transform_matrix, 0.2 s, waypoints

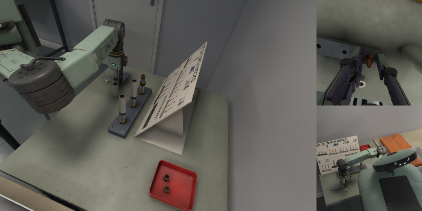R 471 283 33, 0 0 -100, 42 -91 0, 26. Base. Camera 899 -192 526, -26 65 -71, 86 49 14
matrix: 0.906 0.423 -0.001 0.471 0.423 -0.906 0.000 0.283 -0.001 -0.001 -1.000 0.033; gripper: 0.026
base: 0.000 0.000 0.000

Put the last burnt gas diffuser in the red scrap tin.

matrix: 0.906 0.423 -0.001 0.471 0.423 -0.906 0.000 0.283 -0.001 -0.001 -1.000 0.048
